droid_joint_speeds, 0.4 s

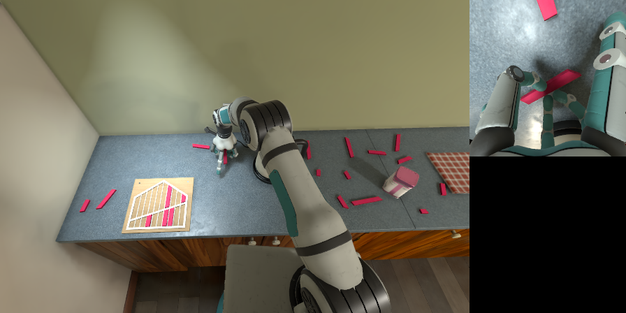R joints -24 67 67 0 45 108, 660 272 27, 0 0 -100, 11 -99 0, 17, tips 0 -16 133, 109 -35 133, 9 14 133, -9 14 133, -109 -35 132. Torso joints 868. Base. Camera 18 193 905, 58 3 -81, 6 -100 0

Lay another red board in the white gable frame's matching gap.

[-0.38, -0.25, 0.30, 0.00, -0.05, 0.38, 0.90, 0.000, 0.000, 0.000, -0.004, 0.001, 0.002, 0.000, 0.000, 0.000, -0.003, 0.000, -0.001, 0.007, 0.003, 0.007, 0.000, 0.000, 0.000, 0.000]
